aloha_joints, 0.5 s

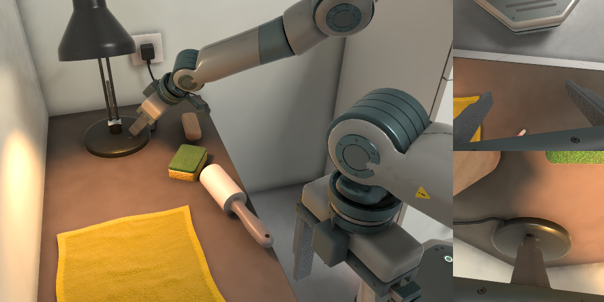R joints 8 25 30 43 2 -25 23, 451 -778 474, 38 -53 -76, 81 58 0, 0. L joints 32 5 -70 91 32 -98 71, 436 -66 618, 0 0 -100, 0 100 0, 128. Torso joints 702. Camera 712 154 1105, -39 -70 -60, -87 49 -1
[0.559, 0.086, -1.213, 1.588, 0.557, -1.705, 1.233, 1.00, 0.137, 0.437, 0.526, 0.748, 0.039, -0.441, 0.409, 0.00, 0.702]

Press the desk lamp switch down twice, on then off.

[0.559, 0.088, -1.213, 1.597, 0.556, -1.709, 1.236, 1.00, 0.092, 0.429, 0.533, 0.875, 0.061, -0.532, 0.410, 0.00, 0.702]
